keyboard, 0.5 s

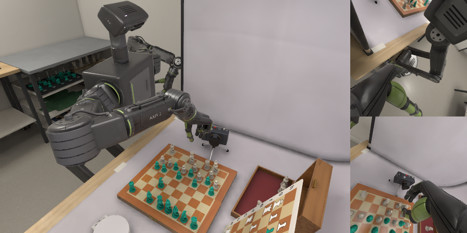R 68 507 644, 1 100 0, 73 -1 68, 22, tips 15 28 124, 24 65 125, 6 65 125, -10 40 67, -21 39 59. L -134 598 1207, -87 48 10, -24 -60 76, 96, tips 15 12 123, 21 -106 124, 4 -106 125, -13 -107 122, -28 -104 102. Base. Camera 1453, -1 55 84, 100 1 0

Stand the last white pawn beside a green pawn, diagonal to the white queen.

R> d28 r6 s30 e20
